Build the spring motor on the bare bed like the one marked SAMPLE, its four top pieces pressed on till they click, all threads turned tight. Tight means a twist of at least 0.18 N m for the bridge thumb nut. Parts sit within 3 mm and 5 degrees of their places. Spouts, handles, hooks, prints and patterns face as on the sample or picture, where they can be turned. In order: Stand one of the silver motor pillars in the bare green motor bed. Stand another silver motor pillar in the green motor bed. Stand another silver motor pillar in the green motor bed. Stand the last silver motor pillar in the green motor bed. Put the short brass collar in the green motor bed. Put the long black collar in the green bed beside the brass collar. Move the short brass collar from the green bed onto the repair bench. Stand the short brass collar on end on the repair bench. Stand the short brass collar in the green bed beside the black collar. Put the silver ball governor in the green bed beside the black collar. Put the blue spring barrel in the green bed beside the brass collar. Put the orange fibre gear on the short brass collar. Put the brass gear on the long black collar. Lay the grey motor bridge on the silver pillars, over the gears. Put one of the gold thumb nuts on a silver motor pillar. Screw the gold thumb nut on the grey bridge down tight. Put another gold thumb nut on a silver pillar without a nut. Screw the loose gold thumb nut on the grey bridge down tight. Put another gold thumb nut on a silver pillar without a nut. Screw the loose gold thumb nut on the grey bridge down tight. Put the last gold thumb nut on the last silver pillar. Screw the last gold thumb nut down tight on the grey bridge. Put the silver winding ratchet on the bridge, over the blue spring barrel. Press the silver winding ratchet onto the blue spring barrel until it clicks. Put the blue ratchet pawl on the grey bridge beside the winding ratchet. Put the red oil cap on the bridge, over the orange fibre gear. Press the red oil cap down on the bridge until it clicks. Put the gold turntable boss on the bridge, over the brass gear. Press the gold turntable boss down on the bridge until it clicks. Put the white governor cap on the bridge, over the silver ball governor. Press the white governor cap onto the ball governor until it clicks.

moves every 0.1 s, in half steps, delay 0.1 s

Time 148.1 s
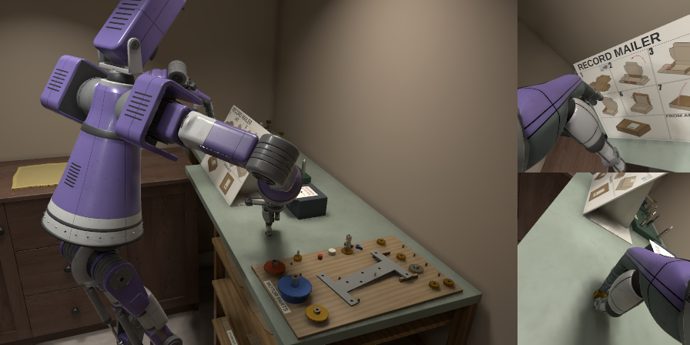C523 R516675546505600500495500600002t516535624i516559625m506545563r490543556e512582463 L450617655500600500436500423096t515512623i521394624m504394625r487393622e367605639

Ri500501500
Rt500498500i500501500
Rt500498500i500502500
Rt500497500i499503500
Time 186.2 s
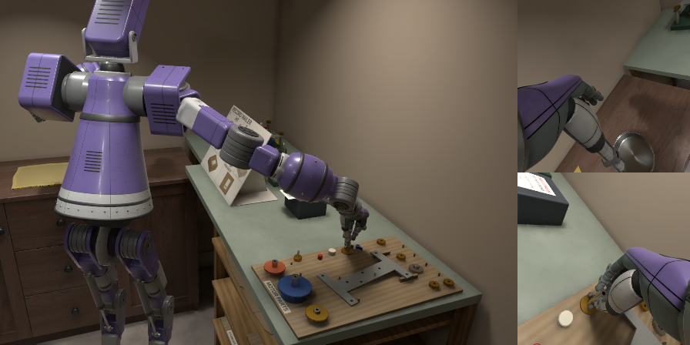C523 R575663520503600504561495579007t515536624i524560625m506557625r490540564e493590507 L366617691500600500486500401096t515512623i521394624m504394625r487393622e304604635

Rr500500497
hold
Rr500500497
hold
R500496500t500510497r500501497
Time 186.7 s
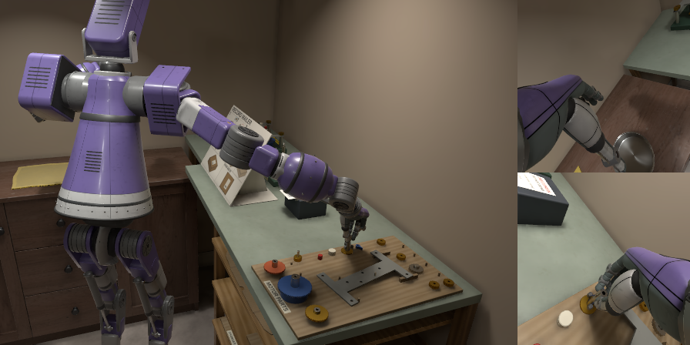C523 R575663520503600504561494579006t516536624i524559625m506557625r490540561e493590507 L366617691500600500486500401096t515512623i521394624m504394625r487393622e304604635

R500478500
R498454501
R496422509i499495499r500501498e486436478
R492400526
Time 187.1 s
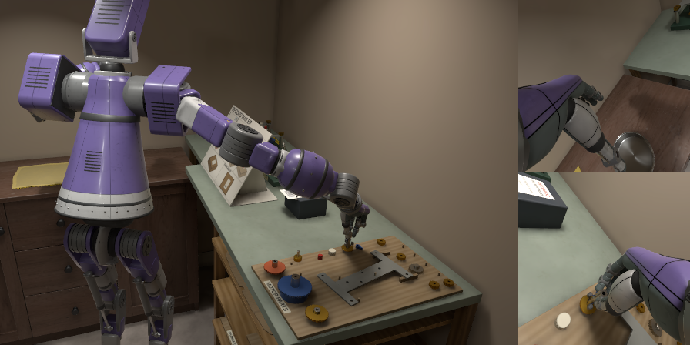C523 R575658520503600504561495579006t515536624i524559625m506557625r490541557e493587505 L366617691500600500486500401096t515512623i521394624m504394625r487393622e304604635

R484408562500486500500
R476434595500472500500
R469462618501466502500
R467482626501466502500e516474514
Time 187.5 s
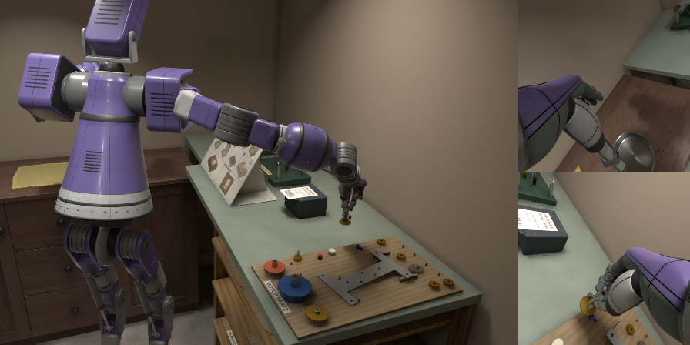C523 R572642529503600504556495583006t515536624i524559625m506557625r490542556e490573502 L366617691500600500486500401096t515512623i521394624m504394625r487393622e304604635

R466492631503466501500e524480520
R464494632502466499500
R463494631500466500500
R466494631500466500500
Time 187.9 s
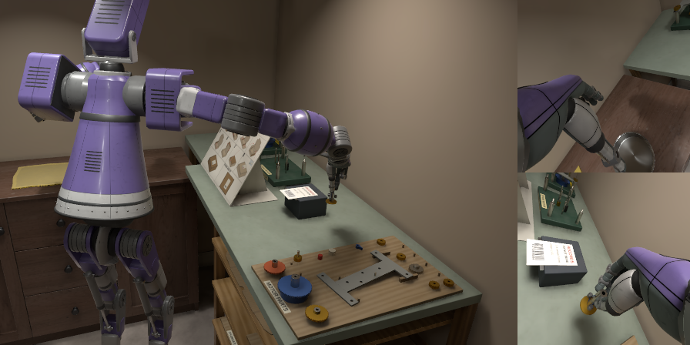C523 R564638558502600505532495595006t515536624i524559625m506557625r490542556e494568505 L366617691500600500486500401096t515512623i521394624m504394625r487393622e304604635

R466492631501466502500
R466492631501466502500
R463492628501468502500
R465492630502466499500
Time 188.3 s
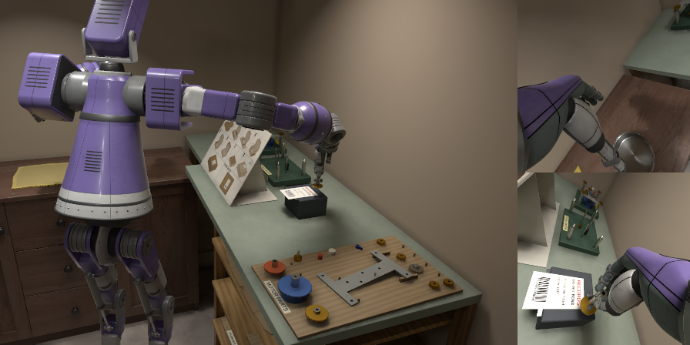C523 R557637584500600505508495600006t515536624i524559625m506557625r490542556e503568515 L366617691500600500486500401096t515512623i521394624m504394625r487393622e304604635

R466492629502466499500
R466492629500466500500
R466492629500468500500
R465492630502468499500
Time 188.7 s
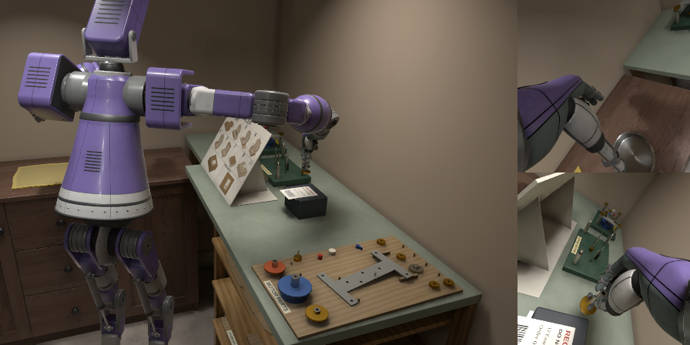C523 R551635608499600505487495599006t515536624i524559625m506557625r490542556e513570531 L366617691500600500486500401096t515512623i521394624m504394625r487393622e304604635

R465492630502468499500
R465494627500468500500t499510497i499495498m500495498r500501500
R466494624500468500500
R470496615502470499500
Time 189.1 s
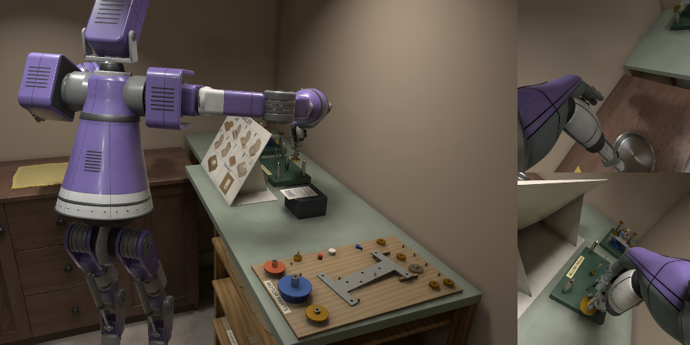C523 R542634638498600505462495592006t515536624i524559625m506557625r490542556e519574553 L366617691500600500486500401096t515512623i521394624m504394625r487393622e304604635

R479508581502480499500
R489522544500490500500
R497524514500496500500
R498516504
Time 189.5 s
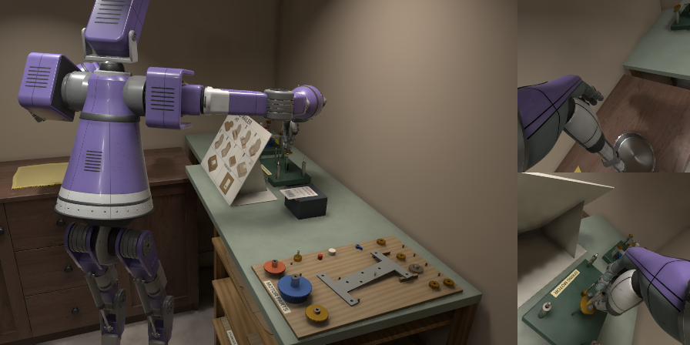C523 R538635655497600504448495585007t515536624i524559625m506557625r490543556e519578571 L366618692500600500486500401096t515512623i521394624m504394625r487393622e304604635

hold
hold
hold
hold
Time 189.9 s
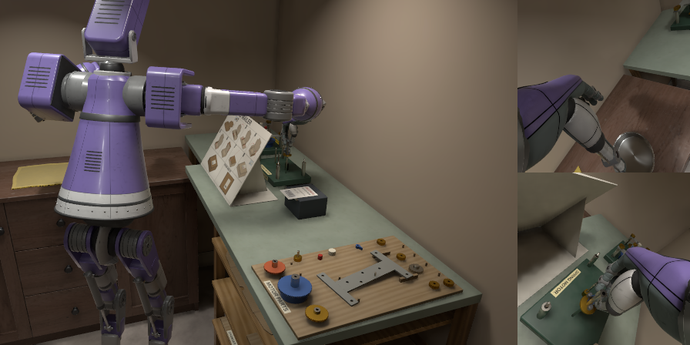C523 R537637656497600505447495585007t515536624i524559625m506557625r490543556e519578572 L366617691500600500486500401096t515512623i521394624m504394625r487393622e304604635

R501502497
R500506496502500499500
R500508496503500498500
R498510497
R499512498
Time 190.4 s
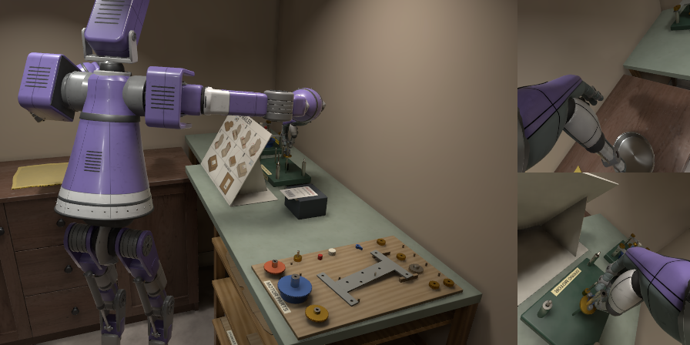C523 R537638655498600506447494585007t515536624i524559625m506557625r490543556e519578571 L366617691500600500486500401096t515512623i521394624m504394625r487393622e304604635

R500514500
R500512500
R500512500
R500512500
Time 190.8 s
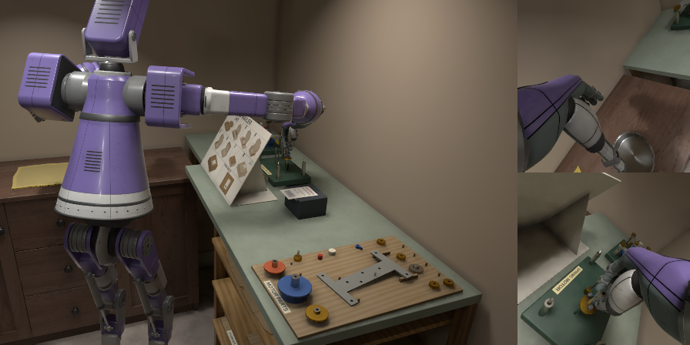C523 R537641655498600506447494585007t515536624i524559625m506557625r490543556e519579571 L366617691500600500486500401096t515512623i521394624m504394625r487393622e304604635

R500510500
R500500500
hold
hold
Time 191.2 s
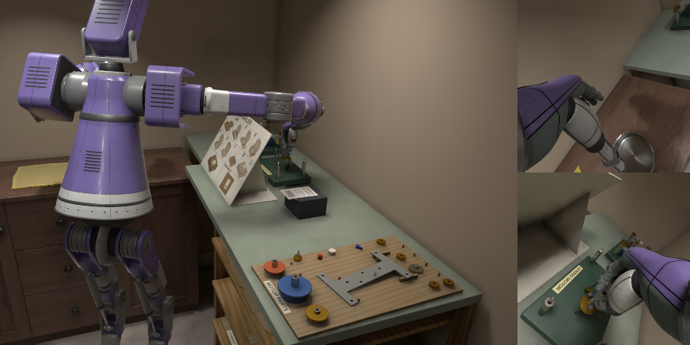C523 R537642655498600506447493585006t514536624i524559625m506557625r490543556e519579571 L366617691500600500486500401096t515512623i521394624m504394625r487393622e304604635

hold
hold
hold
hold
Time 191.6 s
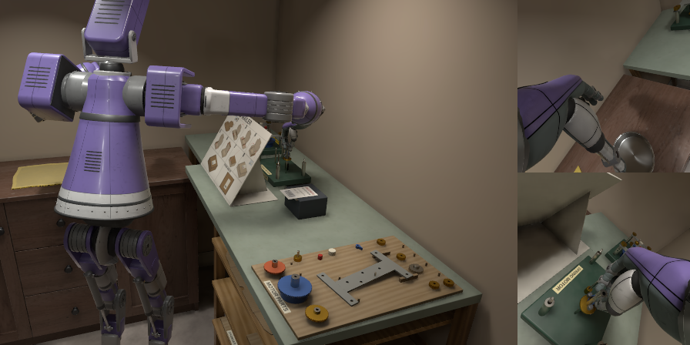C523 R537642655498600506447494585006t514536624i524559625m506557625r490543556e519579571 L366617691500600500486500401096t515512623i521394624m504394625r487393622e304604635

R498500501t501511496i499496499m499495497
R496500500
hold
R499500498
R502498499
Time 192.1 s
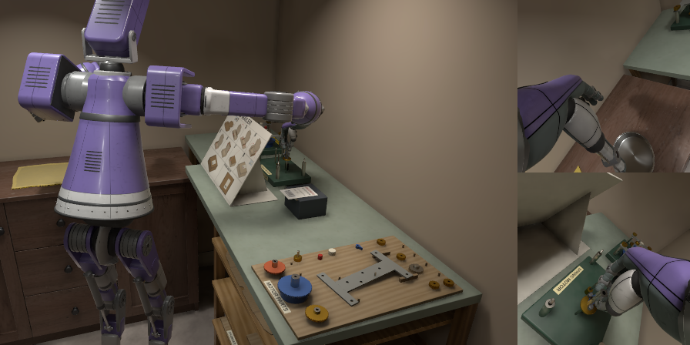C523 R537642655498600506447494585006t515537624i524560625m505557625r490543556e519579571 L366617691500600500486500401096t515512623i521394624m504394625r487393622e304604635

hold
hold
R502500503
hold
